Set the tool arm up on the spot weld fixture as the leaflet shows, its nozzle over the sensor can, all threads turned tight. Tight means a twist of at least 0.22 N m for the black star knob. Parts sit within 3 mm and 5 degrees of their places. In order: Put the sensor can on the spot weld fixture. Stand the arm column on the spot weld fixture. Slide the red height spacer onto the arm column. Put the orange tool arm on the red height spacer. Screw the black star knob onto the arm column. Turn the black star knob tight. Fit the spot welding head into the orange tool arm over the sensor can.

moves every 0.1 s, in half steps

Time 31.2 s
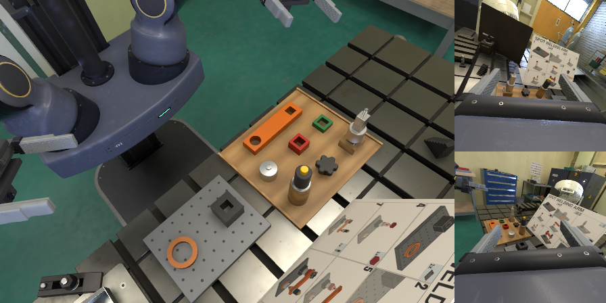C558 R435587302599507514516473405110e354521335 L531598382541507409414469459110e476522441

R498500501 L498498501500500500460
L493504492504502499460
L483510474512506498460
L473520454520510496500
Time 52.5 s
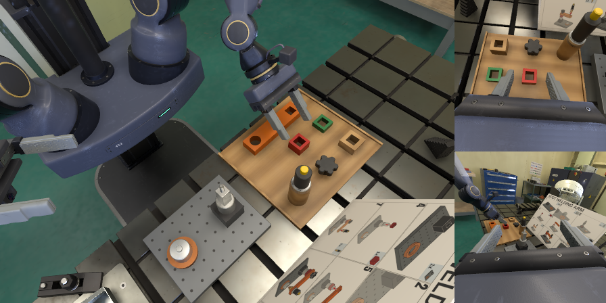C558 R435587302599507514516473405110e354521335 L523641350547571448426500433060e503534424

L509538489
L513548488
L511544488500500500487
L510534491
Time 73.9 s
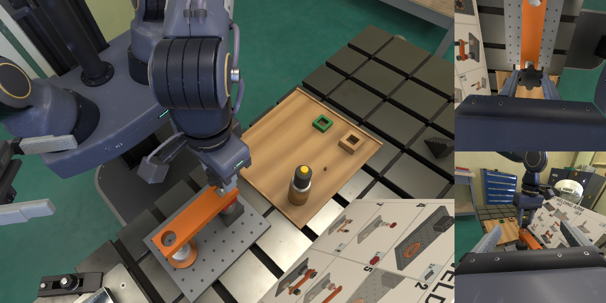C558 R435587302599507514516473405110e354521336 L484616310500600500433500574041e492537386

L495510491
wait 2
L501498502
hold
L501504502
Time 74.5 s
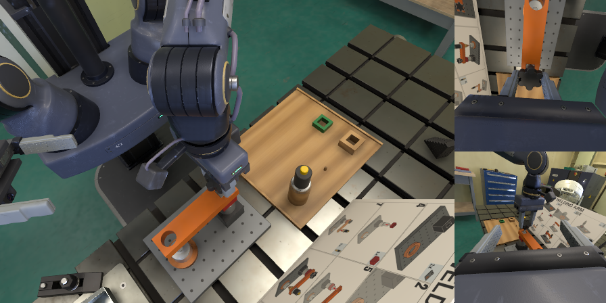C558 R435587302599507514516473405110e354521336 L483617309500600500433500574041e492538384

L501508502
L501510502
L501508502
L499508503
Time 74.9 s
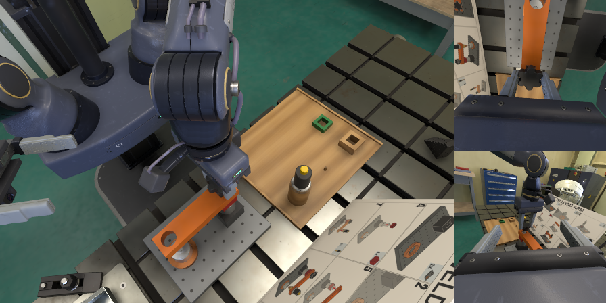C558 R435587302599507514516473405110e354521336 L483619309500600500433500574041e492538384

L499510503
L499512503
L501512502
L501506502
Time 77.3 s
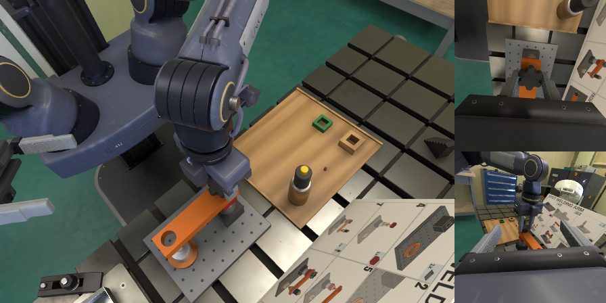C558 R435587302599507514516473405110e354521336 L484622309500600501561500421041e510556382

L501500502500614500500
L499500503500612500500e515528495
L499500503500610500500
L501500502500610500500
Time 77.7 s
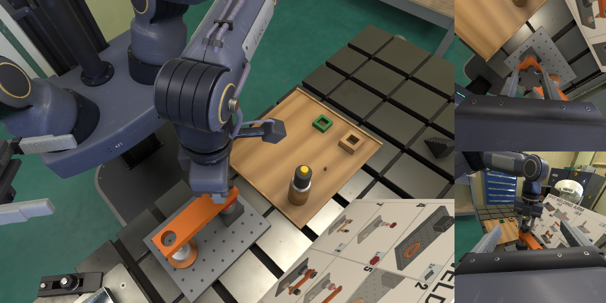C558 R435587302599507514516473405110e354521336 L484622309500600501485501401041e513561381

L501500502500610500500e511526496
L501500502498610501500
L501500502498612501500
L501500502500608500500e511524494
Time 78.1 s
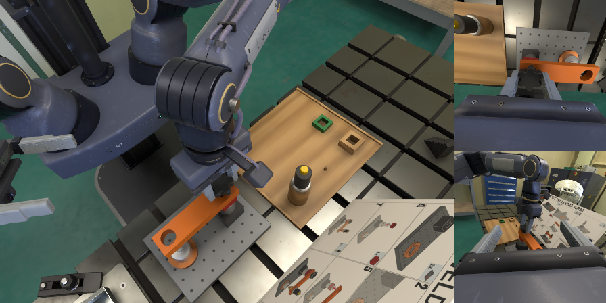C558 R435587302599507514516473405110e354521336 L484622309500600500418500442041e515566381

L499500503500590500500
L501498502500564500500
L499498503500536500500
hold
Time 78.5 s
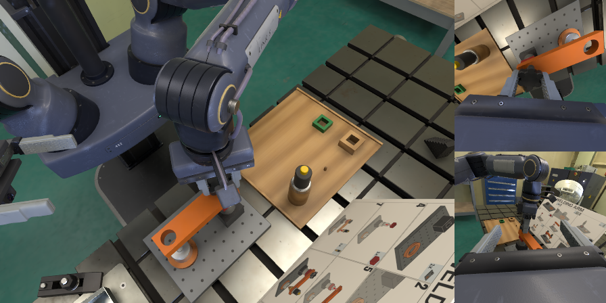C558 R435587302599507514516473405110e354521335 L484622309500600501402500479041e516569380

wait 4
L499500504
hold
hold
L501500504500500500515
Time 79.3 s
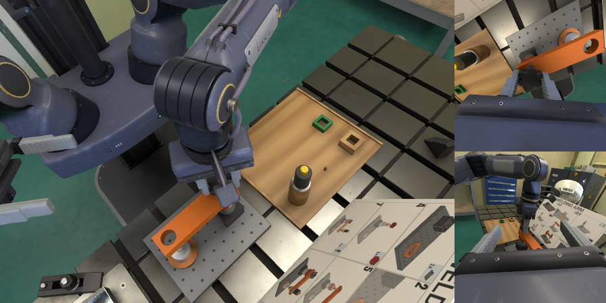C558 R435587302599507514516473405110e354521335 L484622309500600500402500478041e516569380

hold
hold
hold
hold
L498498501
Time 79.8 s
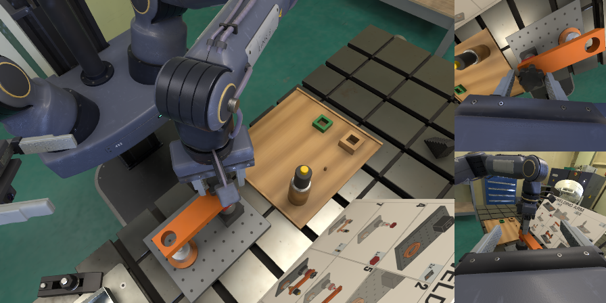C558 R435587302599507514516473405110e354521335 L484622310500600500402500478056e516569380

L498498501500496500500
L499498503500478500500
L501498502500454500500e499496503
L499498503498424501500
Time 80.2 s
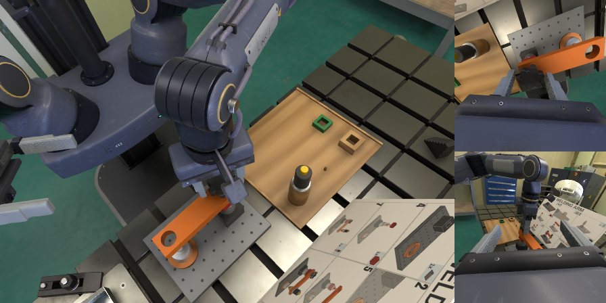C558 R435587302599507514516473405110e354521336 L484622309500600500407500463056e516568380

L499498503498402501500
L501498502500392500500e490480503
L501498502500390500500
L501498502500388500500e490480503
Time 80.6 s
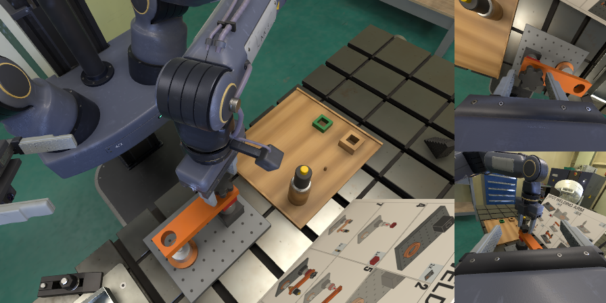C558 R435587302599507514516473405110e354521336 L484622309500600500457500410056e514564382

L499498503500390500500
L499500503500388500500e487478500
L498498501500388500500
L499498503500386500500e488480502
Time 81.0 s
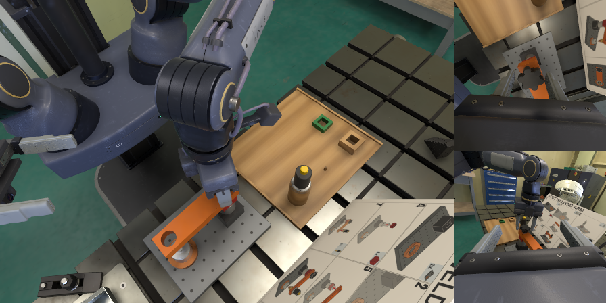C558 R435587302599507514516473405110e354521336 L484622310500600500535500406056e512559382

L501498502500388500500
L501498502500390500500
L498498501500390500500e484476503
L499498503500388500500
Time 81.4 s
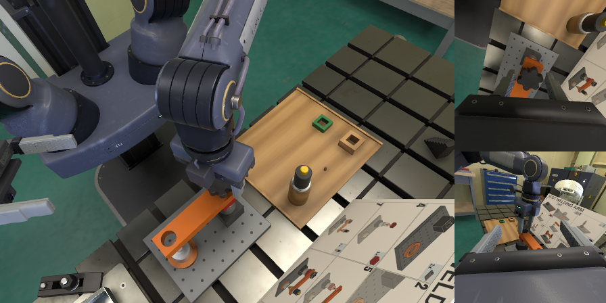C558 R435587302599507514516473405110e354521336 L484622309500600500592500461056e508553383

L501498502500390500500
L501498502500388500500e482480504
L499498503500388500500
L499500503500390500500
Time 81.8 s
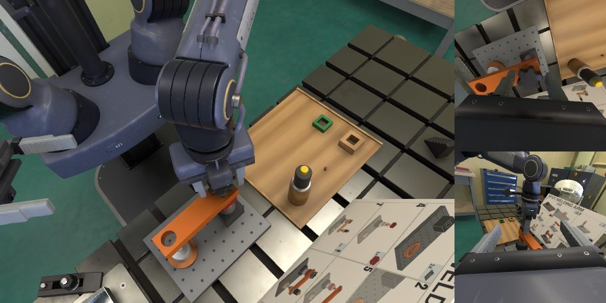C558 R435587302599507514516473405110e354521336 L484622310500600500592500539056e504549384

L501498502499390498500e482478502
L501498502500388500500
L501498502498390501500
L499498503498388501500
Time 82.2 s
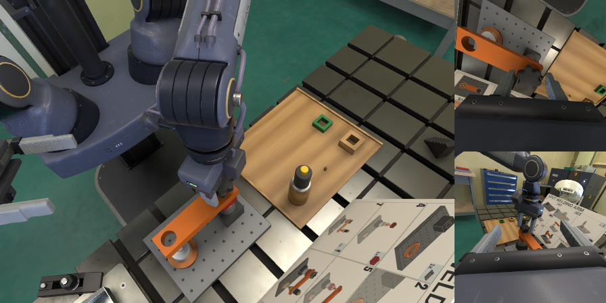C558 R435587302599507514516473405110e354521335 L484622309500600500536500593056e500544384

L499498503500388500500e479484498
L499498503500388500500
L501500502500394500500
L499498503500412500500
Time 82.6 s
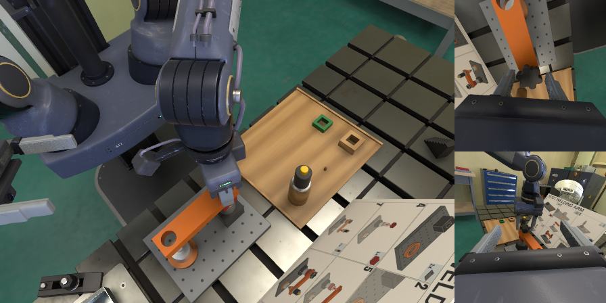C558 R435587302599507514516473405110e354521336 L484622310500600500458500591056e495540384

L500498500500436500500e489494497
L501498502500466500500
hold
hold
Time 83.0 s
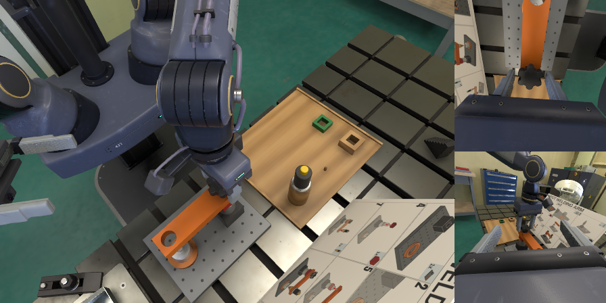C558 R435587302599507514516473405110e354521336 L484622309500600500432500574056e493539383

L499498503499500498460
L499498503499500498460
L499498503500500500460
L501500502
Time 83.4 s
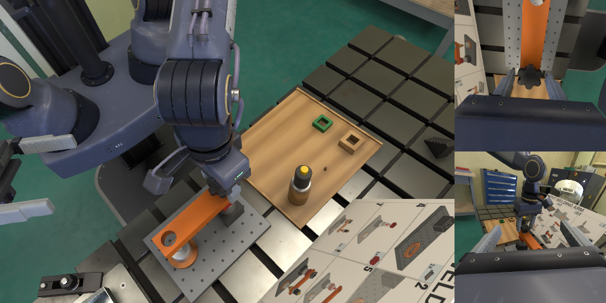C558 R435587302599507514516473405110e354521336 L484622310500600500432500574052e493539384

L501500502500500500460
L501500502500500500490
L501500502500504500490
L501500502498522501490
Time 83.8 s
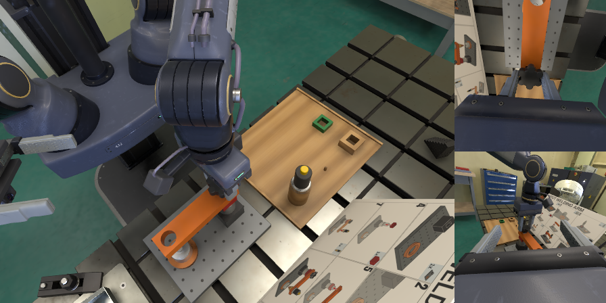C558 R435587302599507514516473405110e354521336 L484622309500600500433500574041e493539383

L499500503498546501500
L499500503500576500500
L498500501500598500500e525520500
L499500503500612500500
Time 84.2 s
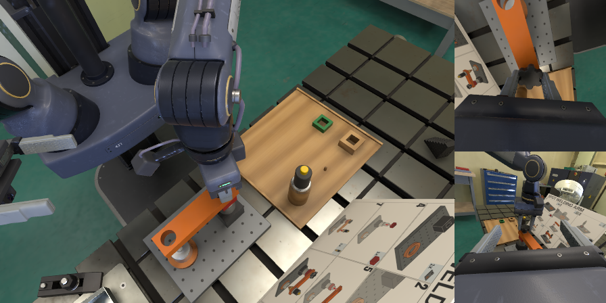C558 R435587302599507514516473405110e354521336 L484622309500600500476500597041e496541384

L499500503498614501500
L499500503499612503500
L499500503501610502500e527524500
L499500503501612502500
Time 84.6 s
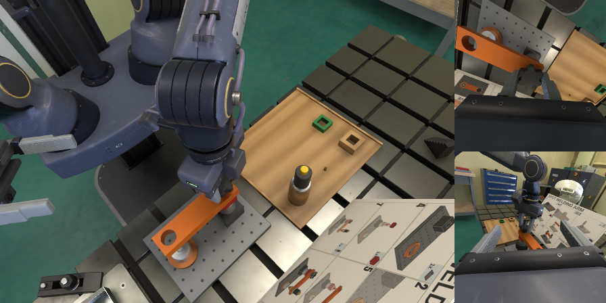C558 R435587302599507514516473405110e354521336 L484622309500600500554500584041e501545384

L497500503501614502500
L497500503501614502500e525526498
L497500505501614502500
L499500504501612502500
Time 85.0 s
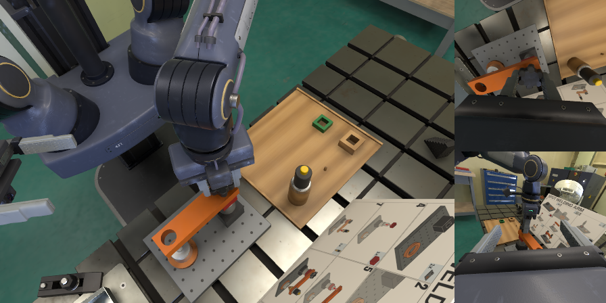C558 R435587302599507514516473405110e354521336 L484622309501600500598499519041e505550384

L499500504501612502500e522530497
L499500504503612501500
L499500504503612501500
L499500504503612501500e519530494
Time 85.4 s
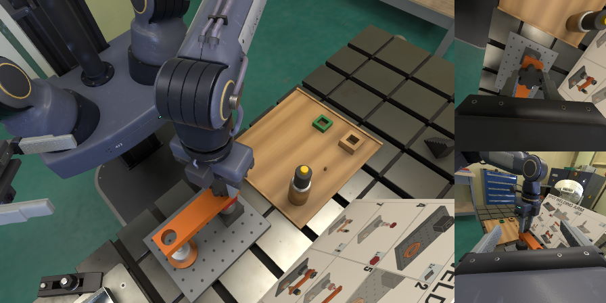C558 R435587302599507514516473405110e353521336 L484622309500600499581499442041e509555383

L499500504503610501500
L499500504502612499500
L499500504502612499500e515528493
L501500504502614499500
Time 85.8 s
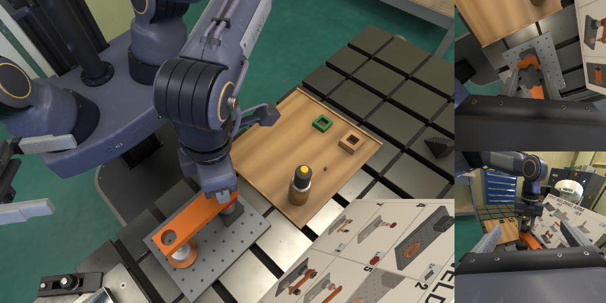C558 R435587302599507514516473405110e354521336 L483622309501600499515499401041e512560382

L501500504503610501500
L501500504502612499500e513528494
L501500504502610499500
L501500504502610499500
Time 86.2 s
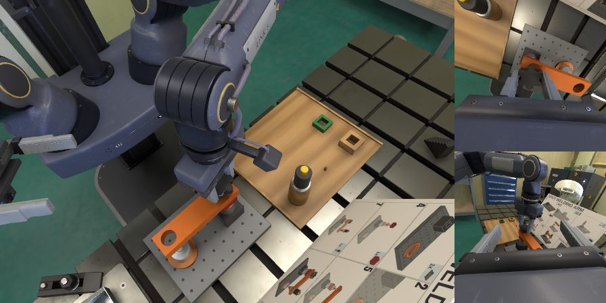C558 R435587302599507514516473405110e354521336 L483622309500600500439500421041e515565381

L501500504500608500500e508524493
L501500504500590500500
L501500502500564500500
L501500502501536497500
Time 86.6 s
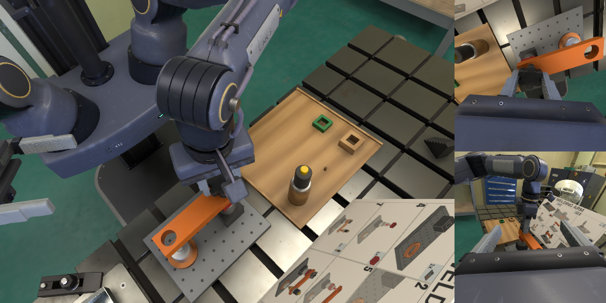C558 R435587302599507514516473405110e354521336 L484622309499600500404499473041e516569381

hold
hold
hold
L501500502500500500515
hold
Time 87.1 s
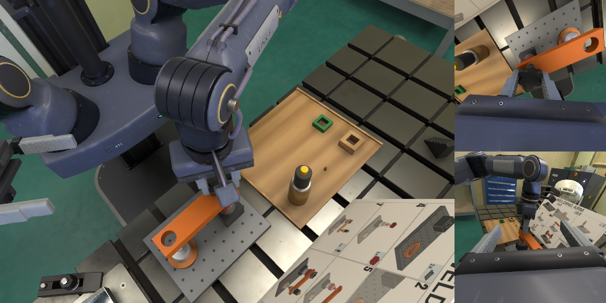C558 R435587302599507514516473405110e354521336 L484622309500600500402500479041e516569380

hold
hold
hold
hold
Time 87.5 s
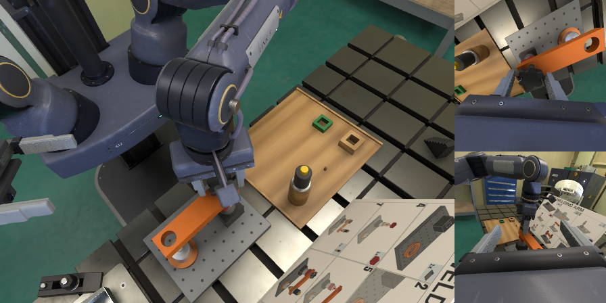C558 R435587302599507514516473405110e354521336 L484622309500600500402500479056e516569380

L501498502500488500500
L501498502500466500500
L499498503500438500500e496492501
L499498503500412500500
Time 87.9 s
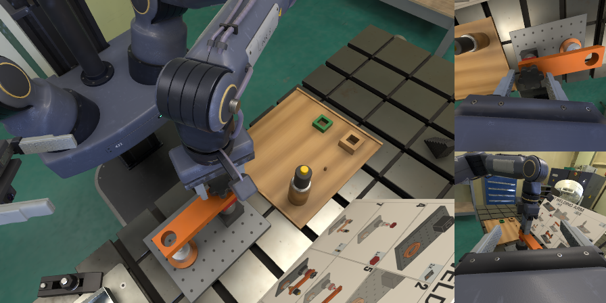C558 R435587302599507514516473405110e354521336 L484622309500600500414500449056e516568381

L499498503499394498500e493482504
L501498502499390498500
L499500503500388500500
L501498502500388500500e491480505
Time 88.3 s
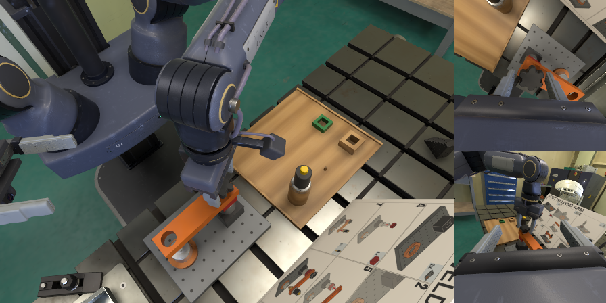C558 R435587302599507514516473405110e354521336 L484622310500600500475500403056e514563382

L499498503500390500500
L498498501500386500500
L498498501498388501500e489476504
L501498502500390500500
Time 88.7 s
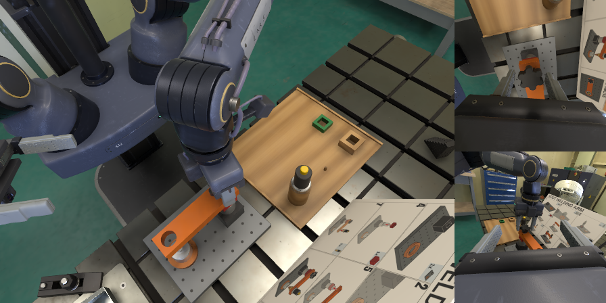C558 R435587302599507514516473405110e354521336 L483622309500600500553500415056e511558382

L501500504500388500500
L501498502500388500500e484478503
L499498503500388500500
L498498501500386500500e484480501
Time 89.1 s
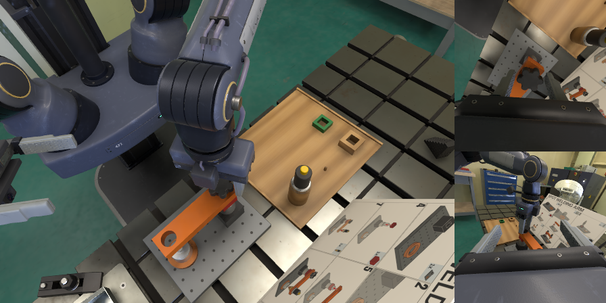C558 R435587302599507514516473405110e354521336 L484622309500600500598500479056e508553383

L499498503500388500500
L501498502500388500500
L501498502500388500500e482478502
L498498501500386500500
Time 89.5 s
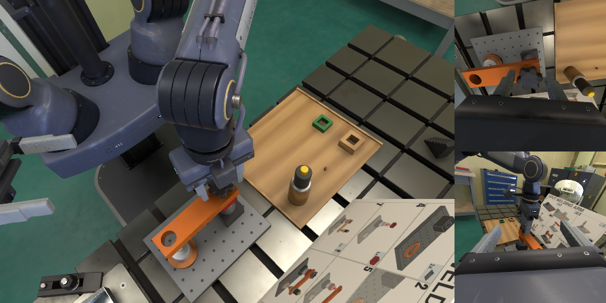C558 R435587302599507514516473405110e354521336 L484622309500600500583500556056e504548384

L499498503500386500500
L501498502499388498500e480480502
L501498504500390500500
L501498502498390501500
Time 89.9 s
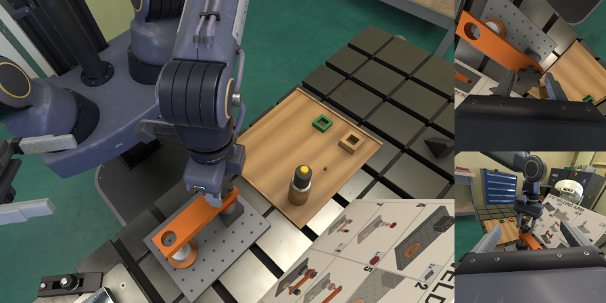C558 R435587302599507514516473405110e354521336 L484622310500600500515500599056e500544384

L499498503500388500500e477482499
L499500503500390500500
L501500502500400500500
L501498502500424500500
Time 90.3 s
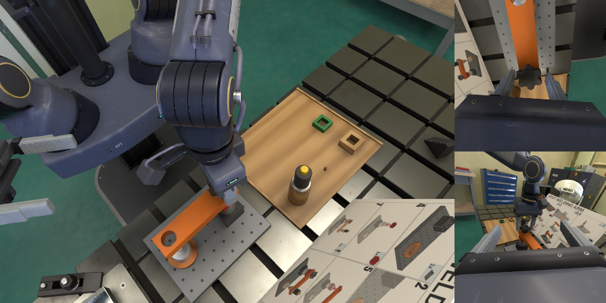C558 R435587302599507514516473405110e354521336 L484622310500600500445500583056e494540384

L500498500500450500500
L499498503499478498500
hold
L499498503
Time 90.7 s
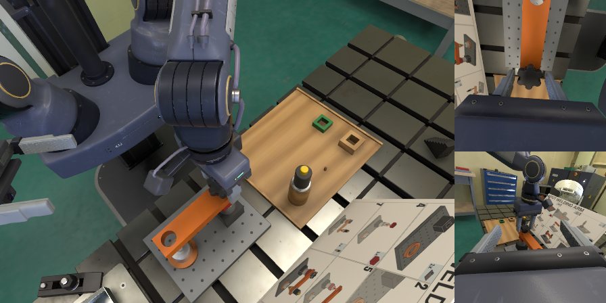C558 R435587302599507514516473405110e354521336 L484622310500600500432500574056e492539383

L500498500500500500460
L501498502500500500460
L499498503498500501460
hold
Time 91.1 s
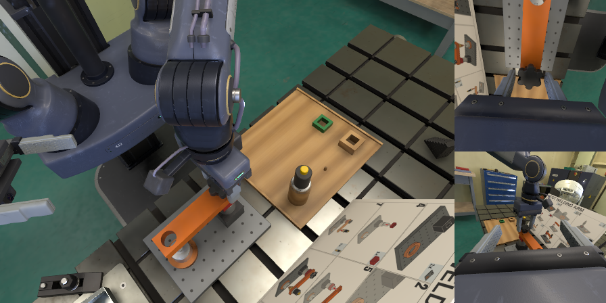C558 R435587302599507514516473405110e354521336 L484622309500600500432500574046e492539383

L499500503500500500460
L501500502500500500460
L501500502500500500490
L501500502500502500490
L499500503500514500490e510508499
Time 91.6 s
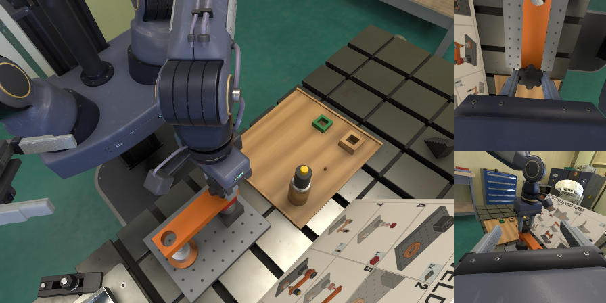C558 R435587302599507514516473405110e354521336 L484622309500600500433500574041e492539384

L499500503500534500500
L499500503500560500500
L499500503500588500500
L499500503500606500500e527520500
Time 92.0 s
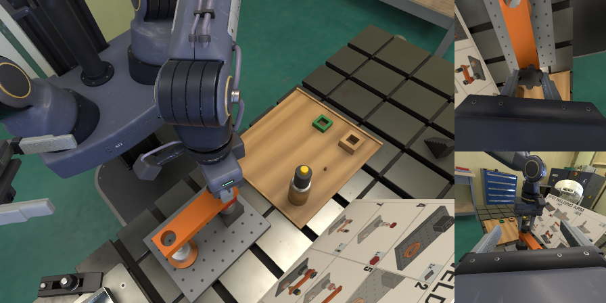C558 R435587302599507514516473405110e354521336 L484622309500600500468500595041e496541384

L499500503500610500500
L499500503501610502500
L499500503500610500500
L499500504500612500500e527526500
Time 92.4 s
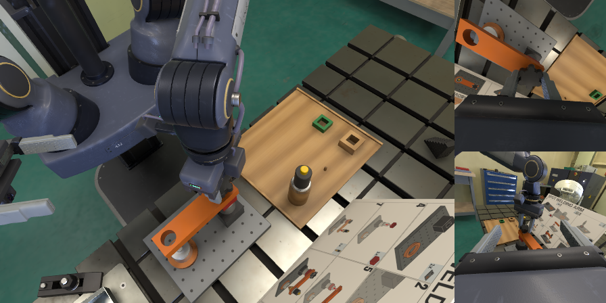C558 R435587302599507514516473405110e354521336 L484622309500600500545500589041e500545384

L499500504501612502500
L499500504501612502500
L499500504500612500500
L499500504500612500500e522528497
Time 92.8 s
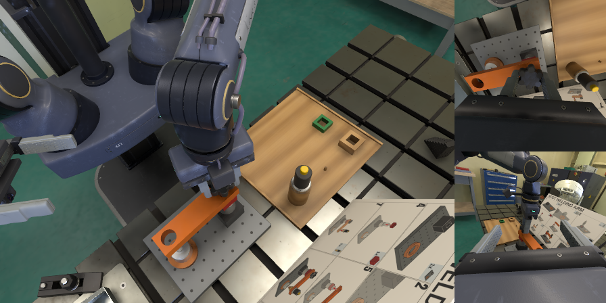C558 R435587302599507514516473405110e354521336 L484622309500600500596500529041e505549384

L499500504501612502500
L499500504501610502500
L499500504500612500500e520526496
L499500504500612500500
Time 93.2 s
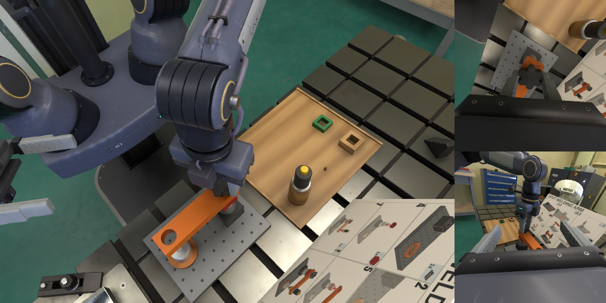C558 R435587302599507514516473405110e354521336 L484622309500600500588499452041e509554383

L501500504503614501500
L501500502503614501500e517530493
L501500504502612499500
L499500504500612500500
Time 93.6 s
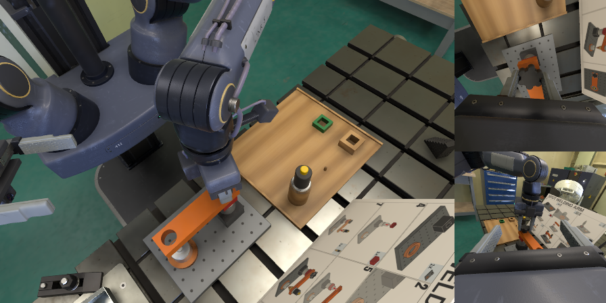C558 R435587302599507514516473405110e354521336 L484622309500600500525500403041e512560382

L501500504500612500500e513528494
L501500504502612499500
L501500502503610501500
L501500504501612502500e510526493
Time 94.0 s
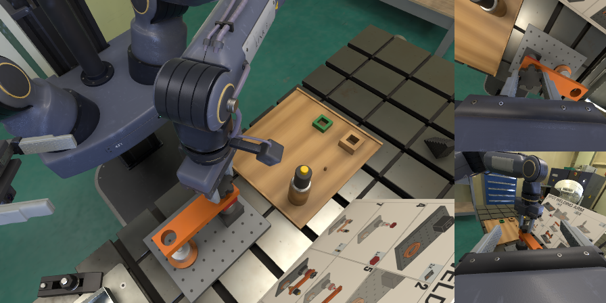C558 R435587302599507514516473405110e354521336 L484622309500600500448500414041e514564381

L501500504500614500500
L501500504500600500500e508526493
L501500502502580499500
L501500502502548499500
